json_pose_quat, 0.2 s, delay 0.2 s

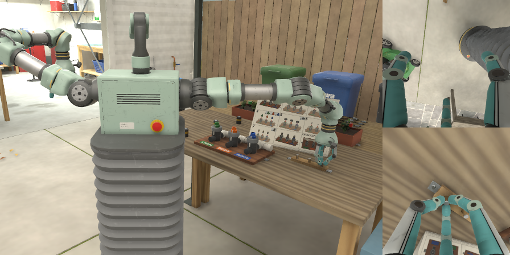R 181 -793 37, 1 0 -100, 59 81 1, 9, tips 0 -12 147, 11 6 147, -11 7 147. L 334 385 313, 0 0 -100, 0 -100 0, 142, tips 0 82 147, 71 -41 147, -71 -41 147. Base. Camera -1133 -149 644, 95 -3 -32, -3 -100 2
{"right": {"position": [0.181, -0.793, 0.037], "rotation": [0.003, 0.308, 0.951, 0.002], "gripper": 0.009, "thumb": [0.000, -0.012, 0.147], "index": [0.011, 0.006, 0.147], "middle": [-0.011, 0.007, 0.147]}, "left": {"position": [0.334, 0.385, 0.313], "rotation": [0.000, 1.000, 0.000, -0.001], "gripper": 0.142, "thumb": [0.000, 0.082, 0.147], "index": [0.071, -0.041, 0.147], "middle": [-0.071, -0.041, 0.147]}, "base": [0.000, 0.000, 0.000]}

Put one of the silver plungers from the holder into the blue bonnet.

{"right": {"position": [0.182, -0.793, 0.046], "gripper": 0.000, "thumb": [0.000, -0.001, 0.141], "index": [-0.003, -0.002, 0.138], "middle": [0.003, -0.002, 0.138]}, "left": {"position": [0.334, 0.384, 0.313]}}
